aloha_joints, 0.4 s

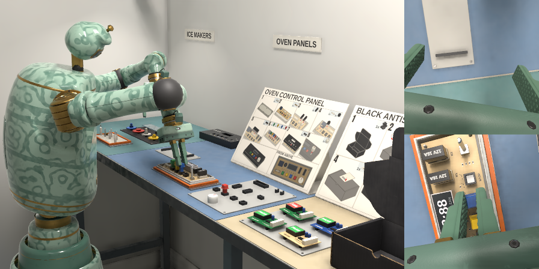R joints 119 30 -106 122 -134 121 116, 441 -172 59, 16 -38 -91, -92 -38 0, 13. L joints 98 65 -64 128 -102 103 -52, 405 191 152, 3 -41 -91, -100 -7 0, 110. Torso joints 229. Base. Camera 228 -1875 556, 16 96 -23, 99 -16 0
[1.706, 1.127, -1.109, 2.241, -1.774, 1.794, -0.903, 1.00, 2.071, 0.525, -1.856, 2.134, -2.335, 2.118, 2.019, 0.12, 0.229, 0.000, 0.000, 0.000]

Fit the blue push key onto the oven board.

[1.706, 1.126, -1.109, 2.241, -1.774, 1.795, -0.904, 1.00, 2.065, 0.524, -1.858, 2.133, -2.340, 2.114, 2.021, 0.06, 0.229, 0.000, 0.000, 0.000]
